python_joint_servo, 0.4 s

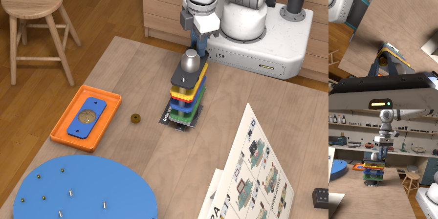R joints 7 5 103 0 73 -136, 457 -51 196, 1 0 -100, 77 63 1, 23. Torso joints 400. Camera 1325 142 1011, -61 -19 -76, -32 95 2
arm.servo_j([0.119, 0.094, 1.806, 0.001, 1.266, -2.376])
arm.gripper.move(0.023)
torso.move(0.400)

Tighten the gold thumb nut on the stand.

arm.servo_j([0.122, 0.091, 1.809, 0.005, 1.265, -1.464])
arm.gripper.move(0.000)
